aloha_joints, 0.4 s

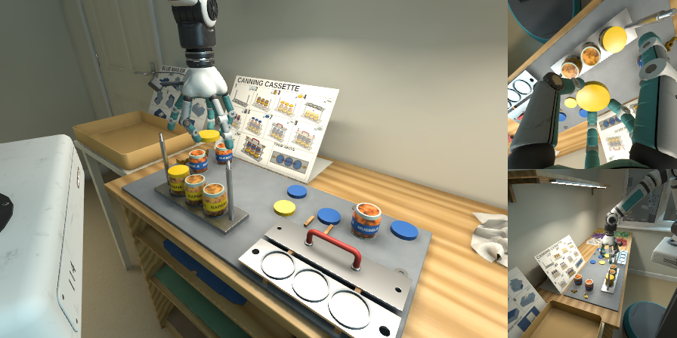R joints -42 20 114 0 45 19, 418 316 1031, 1 0 -100, 92 39 1, 52, tips 0 -33 147, 98 -32 140, 21 28 147, -20 27 147, -97 -31 140. Torso joints 753. Base. Camera 227 -247 1252, 43 76 -48, 87 -49 -1
[-0.725, 0.350, 1.995, -0.007, 0.790, 0.326, 0.33, 0.000, -0.033, 0.147, 0.098, -0.032, 0.140, 0.021, 0.028, 0.147, -0.020, 0.027, 0.147, -0.097, -0.031, 0.140, 0.753, 0.000, 0.000, 0.000]

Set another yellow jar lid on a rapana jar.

[-0.795, 0.437, 2.093, -0.010, 0.609, 0.408, 0.23, 0.000, -0.028, 0.145, 0.097, -0.032, 0.140, 0.018, 0.025, 0.145, -0.016, 0.022, 0.145, -0.097, -0.031, 0.140, 0.753, 0.000, 0.000, 0.000]
